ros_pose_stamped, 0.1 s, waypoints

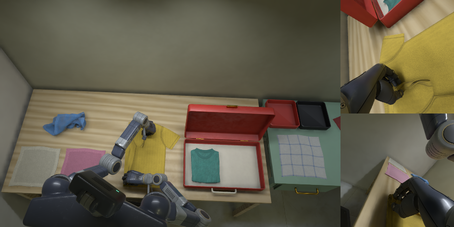R 256 -1 809, -6 41 -91, 5 91 41, 13, tips 15 33 124, 21 61 125, 4 61 125, -13 61 122, -28 63 109. L 584 -36 811, -6 42 -91, -33 85 42, 15, tips 15 -31 125, 21 -61 125, 4 -62 125, -12 -61 121, -28 -63 109. Base. Camera -91 -271 2450, 46 6 -89, 17 -99 3
right_pose: {position: {x: 0.2560, y: -0.0009, z: 0.8089}, orientation: {x: -0.020, y: -0.977, z: -0.211, w: 0.032}}
right_gripper: {position: 0.0134}
right_thumb: {thumb_x: 0.0149, thumb_y: 0.0328, thumb_z: 0.1241}
right_index: {index_x: 0.0208, index_y: 0.0612, index_z: 0.1253}
right_middle: {middle_x: 0.0041, middle_y: 0.0611, middle_z: 0.1249}
right_ring: {ring_x: -0.0127, ring_y: 0.0613, ring_z: 0.1215}
right_little: {little_x: -0.0275, little_y: 0.0631, little_z: 0.1091}
left_pose: {position: {x: 0.5839, y: -0.0361, z: 0.8114}, orientation: {x: -0.168, y: 0.961, z: 0.218, w: 0.007}}
left_gripper: {position: 0.0148}
left_thumb: {thumb_x: 0.0151, thumb_y: -0.0315, thumb_z: 0.1246}
left_index: {index_x: 0.0207, index_y: -0.0609, index_z: 0.1253}
left_middle: {middle_x: 0.0042, middle_y: -0.0617, middle_z: 0.1255}
left_ring: {ring_x: -0.0122, ring_y: -0.0613, ring_z: 0.1214}
left_little: {little_x: -0.0278, little_y: -0.0633, little_z: 0.1094}
base: {forward: 0.0000, left: 0.0000, turn_left: 0.000}

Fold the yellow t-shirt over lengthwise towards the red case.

right_pose: {position: {x: 0.2567, y: -0.0017, z: 0.8122}, orientation: {x: -0.020, y: -0.978, z: -0.203, w: 0.031}}
right_gripper: {position: 0.0227}
right_thumb: {thumb_x: 0.0148, thumb_y: 0.0274, thumb_z: 0.1243}
right_index: {index_x: 0.0208, index_y: 0.0652, index_z: 0.1253}
right_middle: {middle_x: 0.0041, middle_y: 0.0662, middle_z: 0.1253}
right_ring: {ring_x: -0.0127, ring_y: 0.0667, ring_z: 0.1215}
right_little: {little_x: -0.0276, little_y: 0.0687, little_z: 0.1092}
left_pose: {position: {x: 0.5839, y: -0.0378, z: 0.8158}, orientation: {x: -0.168, y: 0.962, z: 0.216, w: 0.008}}
left_gripper: {position: 0.0217}
left_thumb: {thumb_x: 0.0151, thumb_y: -0.0285, thumb_z: 0.1246}
left_index: {index_x: 0.0207, index_y: -0.0649, index_z: 0.1253}
left_middle: {middle_x: 0.0042, middle_y: -0.0647, middle_z: 0.1255}
left_ring: {ring_x: -0.0122, ring_y: -0.0653, ring_z: 0.1214}
left_little: {little_x: -0.0278, little_y: -0.0685, little_z: 0.1094}
base: {forward: 0.0002, left: -0.0002, turn_left: 0.000}
